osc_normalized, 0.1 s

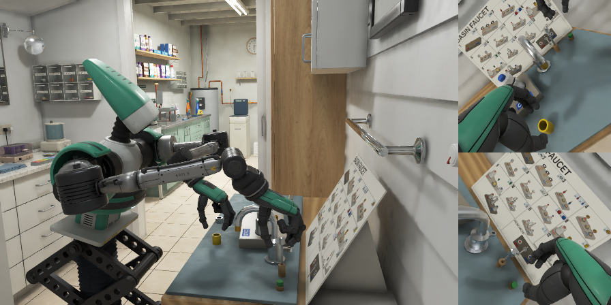R 657 -350 124, 2 0 -100, 90 43 2, 34, tips 15 22 124, 24 71 125, 6 71 125, -10 40 66, -21 39 60. L 452 -134 70, 4 0 -100, -100 7 -4, 44, tips 15 -17 124, 24 -76 125, 7 -76 125, -10 -40 66, -21 -39 60. Base. Camera 713 -1161 470, -20 96 -17, 98 20 -2

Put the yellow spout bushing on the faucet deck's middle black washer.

[0.001, -0.010, -0.089, 0.000, 0.000, 0.000, 0.30, 0.000, 0.000, 0.000, 0.000, 0.000, 0.000, 0.000, 0.000, 0.000, 0.000, 0.000, 0.000, 0.000, 0.000, 0.000, 0.000, 0.000, 0.000, 0.000, 0.000, 0.000, 0.08, 0.000, 0.000, 0.000, 0.000, 0.000, 0.000, 0.000, 0.000, 0.000, 0.000, 0.000, 0.000, 0.000, 0.000, 0.000, 0.000, 0.000, 0.000]
